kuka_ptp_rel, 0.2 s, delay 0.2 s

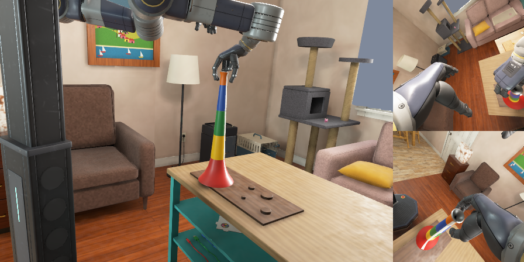R joints 38 83 -81 59 120 -87 -70, 532 -166 1195, -12 4 -99, -6 100 5, 49, tips 15 15 124, 23 78 125, 6 78 125, -10 41 62, -22 40 56. L joints -55 86 39 69 -61 -98 0, 564 -42 1380, 0 0 -100, -100 0 0, 96, tips 15 12 123, 21 -106 124, 4 -106 125, -13 -107 122, -28 -104 102. Torso joints 788. Camera -451 -765 1272, 78 57 -25, 60 -80 6

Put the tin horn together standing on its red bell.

R: PTP_REL {A1 0.29, A2 2.39, A3 1.94, A4 0.54, A5 1.02, A6 -2.14, A7 2.04}
R: GRIP(85.6)
R: SET_thumb({thumb_x -0.1, thumb_y -13.7, thumb_z 0.1})
R: SET_index({index_x 0.0, index_y 13.2, index_z 0.1})
R: SET_middle({middle_x 0.0, middle_y 13.3, middle_z 0.0})
R: SET_ring({ring_x 0.0, ring_y -0.1, ring_z 1.2})
R: SET_little({little_x 0.7, little_y -0.1, little_z 1.5})
L: PTP_REL {A1 -0.06, A2 -0.03, A3 -0.03, A4 0.11, A5 -0.02, A6 -0.04, A7 -0.03}
